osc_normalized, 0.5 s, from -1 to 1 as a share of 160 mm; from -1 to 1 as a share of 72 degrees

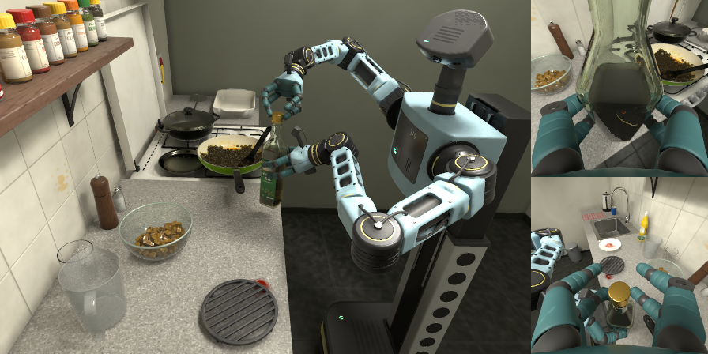R 487 -23 369, 33 85 -41, 93 -36 0, 44, tips 19 -30 131, 19 30 131, -19 22 129, -19 -22 129. L 487 -26 196, 76 -43 -49, -50 -87 -1, 54, tips 19 35 130, 19 -35 131, -19 -35 131, -19 35 131. Camera 546 878 713, -3 -85 -53, -100 1 4

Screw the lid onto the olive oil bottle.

[0.000, 0.016, -0.041, -0.425, 0.073, 0.233, 0.21, 0.000, 0.000, 0.000, 0.000, 0.000, 0.000, 0.000, 0.048, 0.018, 0.000, -0.049, 0.019, 0.001, -0.004, 0.003, -0.006, 0.002, 0.001, 0.30, 0.000, 0.000, 0.000, 0.000, 0.000, 0.000, 0.000, 0.000, 0.000, 0.000, 0.000, 0.000]
